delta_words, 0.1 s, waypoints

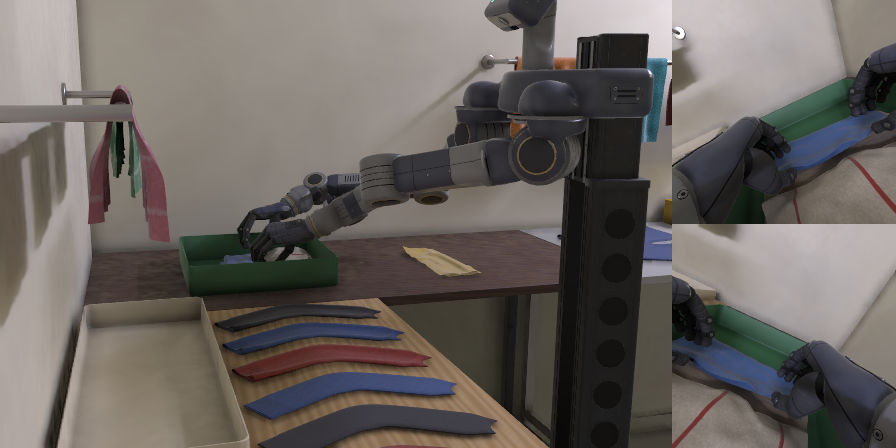R -207 414 1850, -30 87 -38, -88 -40 -23, 22, tips 15 28 124, 21 65 126, 4 66 125, -12 66 122, -28 68 110. L -163 418 1706, -45 87 19, 88 41 23, 23, tips 15 -28 124, 21 -66 125, 4 -65 126, -12 -66 122, -27 -68 110. Base. Camera 468, 0 19 98, 100 0 0

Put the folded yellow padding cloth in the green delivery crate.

R right 10 up 20 tipright 2 open 1t500500500i500500499m500501500r500500500l500500500 L right 10 up 20 tipright 2 open 1t500501500i500500500m500500499r500500500l500500500 B500500500
